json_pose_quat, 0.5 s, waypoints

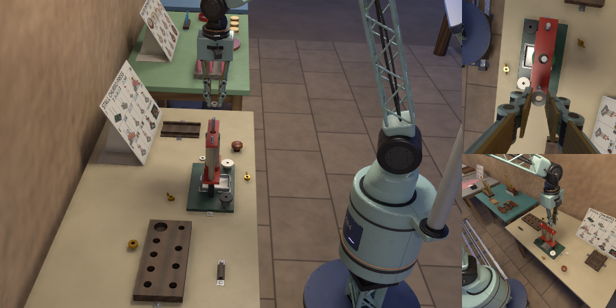R 583 -331 349, 0 0 -100, 96 -27 0, 23. Base. Camera 932 1166 1185, -22 -79 -57, -97 24 4
{"arm": {"position": [0.583, -0.331, 0.349], "rotation": [0.000, 0.795, 0.606, 0.000], "gripper": 0.023}, "base": [0.000, 0.000, 0.000]}

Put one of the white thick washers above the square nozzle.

{"arm": {"position": [0.584, -0.331, 0.308], "rotation": [0.001, 0.797, 0.604, 0.000], "gripper": 0.000}, "base": [0.000, 0.000, 0.001]}
